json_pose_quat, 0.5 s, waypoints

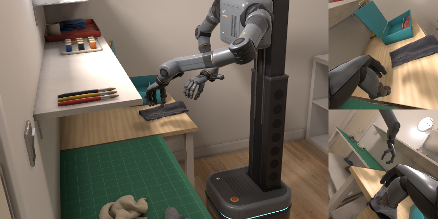R 321 -55 864, 45 20 -87, 75 44 49, 35, tips 16 21 123, 26 73 125, 6 73 125, -15 73 121. L 562 103 920, -1 -1 -100, -48 88 0, 35, tips 17 -21 124, 26 -72 125, 6 -72 125, -15 -73 121. Base. Camera 970 1757 1581, -24 -90 -38, -96 28 -6
{"right": {"position": [0.321, -0.055, 0.864], "rotation": [0.149, 0.488, 0.835, 0.207], "gripper": 0.035, "thumb": [0.016, 0.021, 0.123], "index": [0.026, 0.073, 0.125], "middle": [0.006, 0.073, 0.125], "ring": [-0.015, 0.073, 0.121]}, "left": {"position": [0.562, 0.103, 0.920], "rotation": [0.006, 0.247, -0.969, 0.001], "gripper": 0.035, "thumb": [0.017, -0.021, 0.124], "index": [0.026, -0.072, 0.125], "middle": [0.006, -0.072, 0.125], "ring": [-0.015, -0.073, 0.121]}, "base": [0.000, 0.000, 0.000]}

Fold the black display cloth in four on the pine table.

{"right": {"position": [0.318, -0.082, 0.825], "rotation": [0.227, 0.531, 0.758, 0.303], "gripper": 0.041, "thumb": [0.016, 0.017, 0.123], "index": [0.026, 0.076, 0.125], "middle": [0.006, 0.077, 0.125], "ring": [-0.015, 0.077, 0.121]}, "left": {"rotation": [0.007, 0.246, -0.969, 0.001], "thumb": [0.016, -0.021, 0.124]}}
